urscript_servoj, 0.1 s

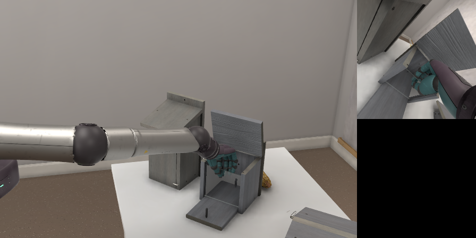R joints -38 95 71 33 -54 30 -43, 463 688 122, 16 20 -97, -8 98 19, 0, tips 16 41 123, 22 53 125, 5 53 125, -12 53 122, -27 50 109. Torso joints 868. Camera 1051 -527 919, -48 77 -41, 85 53 1
servoj([-0.6629, 1.6562, 1.2355, 0.5684, -0.9372, 0.5162, -0.7441])
rq_move(255)
set_thumb([0.016, 0.041, 0.123])
set_index([0.022, 0.053, 0.125])
set_middle([0.005, 0.053, 0.125])
set_ring([-0.012, 0.053, 0.122])
set_little([-0.027, 0.050, 0.109])
set_torso([0.868])

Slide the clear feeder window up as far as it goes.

servoj([-0.6539, 1.6394, 1.2284, 0.5878, -0.9380, 0.5143, -0.7231])
rq_move(254)
set_thumb([0.018, 0.067, 0.111])
set_index([0.020, 0.039, 0.118])
set_middle([0.005, 0.044, 0.121])
set_ring([-0.012, 0.048, 0.120])
